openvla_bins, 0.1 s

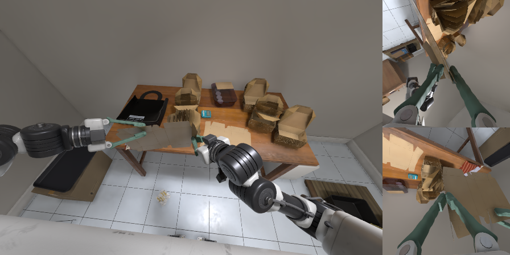R 19 51 533, -38 -14 91, -86 41 -30, 0. L -186 8 485, 83 -10 55, -6 -99 -9, 14. Head 6 52. Camera 768, 0 -62 -78

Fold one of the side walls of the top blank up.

128 128 128 128 128 128 0 128 130 129 144 127 128 2 128 128
